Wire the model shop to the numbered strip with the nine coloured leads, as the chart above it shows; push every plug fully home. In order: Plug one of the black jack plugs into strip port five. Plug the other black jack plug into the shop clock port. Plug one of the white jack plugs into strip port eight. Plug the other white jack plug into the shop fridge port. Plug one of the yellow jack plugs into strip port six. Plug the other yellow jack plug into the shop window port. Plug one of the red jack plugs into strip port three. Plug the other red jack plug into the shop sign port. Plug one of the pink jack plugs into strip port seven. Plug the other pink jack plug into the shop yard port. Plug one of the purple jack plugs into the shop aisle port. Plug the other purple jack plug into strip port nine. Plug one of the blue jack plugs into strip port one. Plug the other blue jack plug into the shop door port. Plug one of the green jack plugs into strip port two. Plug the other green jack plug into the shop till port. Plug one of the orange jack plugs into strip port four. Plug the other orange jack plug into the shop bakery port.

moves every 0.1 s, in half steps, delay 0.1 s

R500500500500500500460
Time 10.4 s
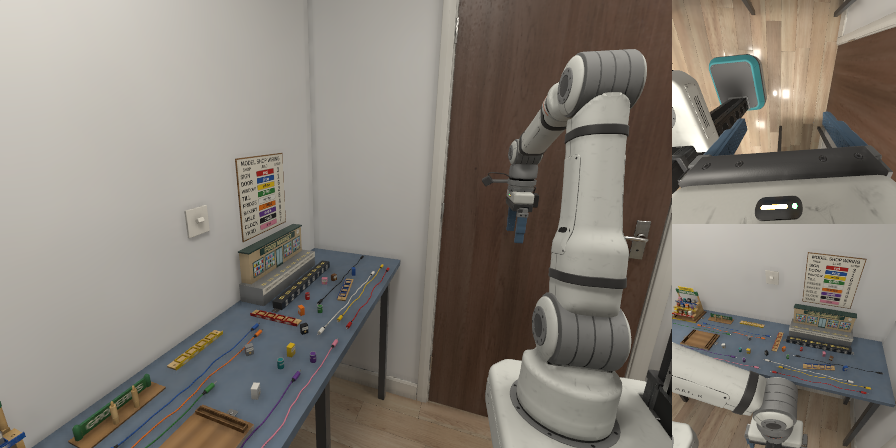C516 R626573482500600500529500596110e604480397

R486494495501500502460
R463484487502500506460
R437470479502500509460
R420462472503500510460
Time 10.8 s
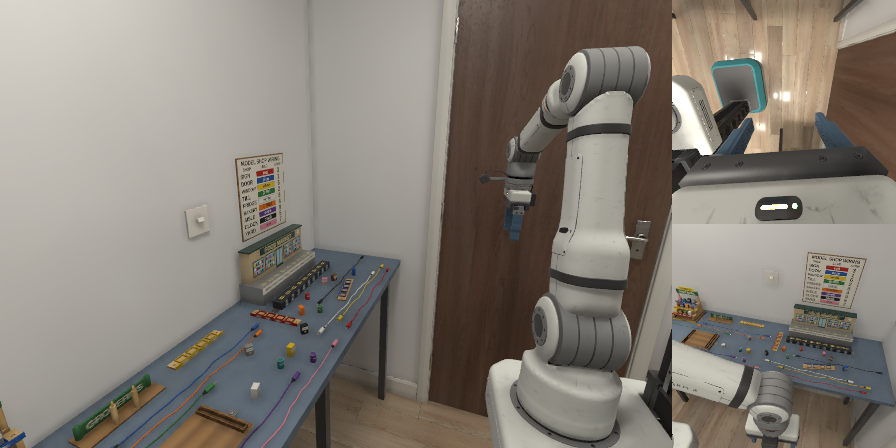C516 R619569479497600501529500596080e602479393

R407456469505500514460
R402454465505500516460
R399454465503500515468
R398454466503500515500
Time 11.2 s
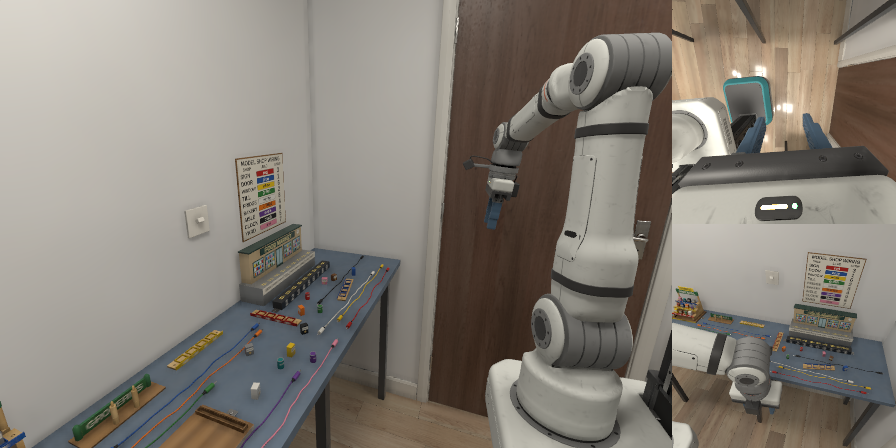C516 R601561473488599504529500596048e599478383

R399452465503500515500
R399452465505500516500
R399454465503500518500
R399454465503500518500
